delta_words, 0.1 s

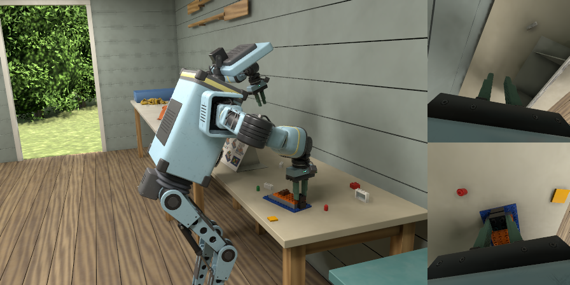R 319 560 1389, 0 100 0, -85 0 -53, 30. L 267 289 2144, 30 95 10, -80 30 -52, 24. Base. Camera 615, -1 23 97, 100 4 0

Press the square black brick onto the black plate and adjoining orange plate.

R down 7 near 1 tipaway 0 close 30 L right 0 B500500500
